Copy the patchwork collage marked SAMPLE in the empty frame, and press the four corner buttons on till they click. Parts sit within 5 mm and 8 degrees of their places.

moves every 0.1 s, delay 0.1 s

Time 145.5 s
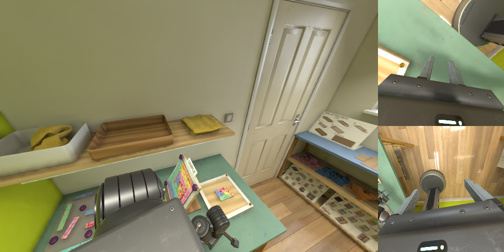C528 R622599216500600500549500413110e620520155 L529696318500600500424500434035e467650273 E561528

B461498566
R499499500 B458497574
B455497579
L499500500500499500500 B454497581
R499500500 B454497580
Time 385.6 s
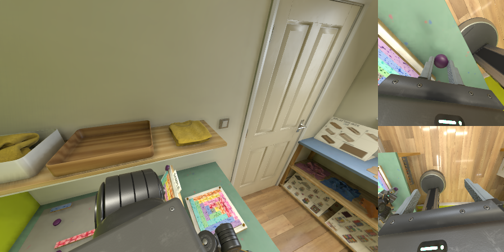C528 R623598216500600500549500413110e622521156 L539695304506600501450504413033e461650281 E561528

L531500530501498497500
L537500536501498499500
L540500538500497501500
L540499539500497502500
L539499539500497503500
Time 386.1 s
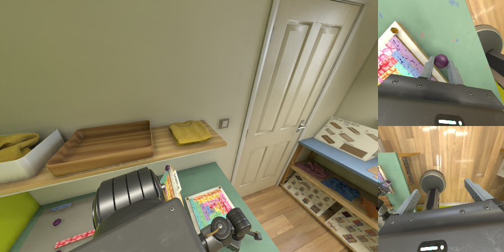C528 R623598216500600500549500413110e622521155 L555695319507600502453505412033e478651287 E561528

L538499537499498504500
L536499536499498504500
L531500530499498503500
L525502525499499502500
L517504517
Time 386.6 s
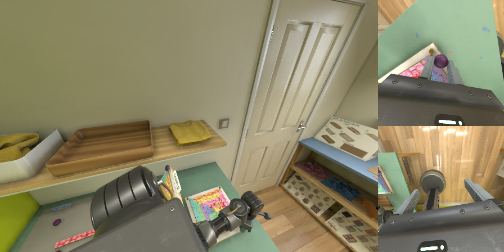C528 R623598216500600500549500413110e622521155 L573695336500600500456500410033e502646300 E561528

L510506511500500500500
L504505504
hold
hold
hold
hold
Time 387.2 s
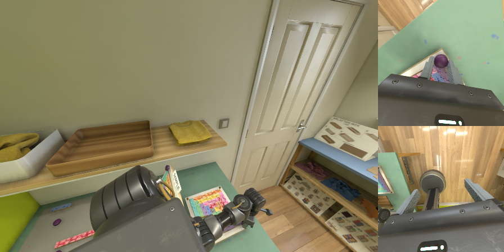C528 R623598216500600500549500413110e622521155 L577697340500600500456500410033e508643305 E561528

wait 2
L500500501
hold
L500502501
L500505501
L500506501
L500506500
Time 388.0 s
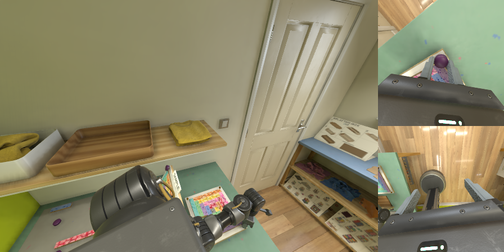C528 R623598216500600500549500413110e622521155 L577699341500600500456500410033e508643305 E561528

L500506500
L500507500
L500507500
L500507500
L500507500
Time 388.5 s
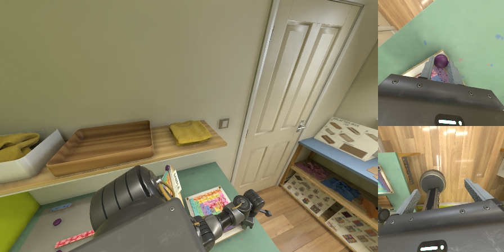C528 R623598216500600500549500413110e622521156 L577701341500600500456500410033e508642306 E561528

L500507500
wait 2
L500503500
L500499500
L500498500
hold
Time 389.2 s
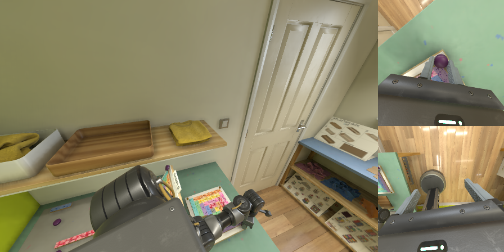C528 R623598216500600500549500413110e622521156 L577701341500600500456500410033e508643305 E561528

hold
L500498500500500500510
hold
hold
hold
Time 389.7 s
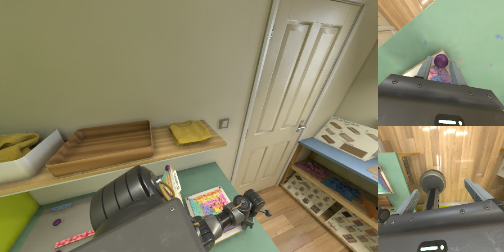C528 R623598216500600500549500413110e622521155 L577700341500600500456500410043e508643305 E561528

L500499499
L498493497
L494486493
L484486482500503499500
L475490470501506498500
L466496460501509498500
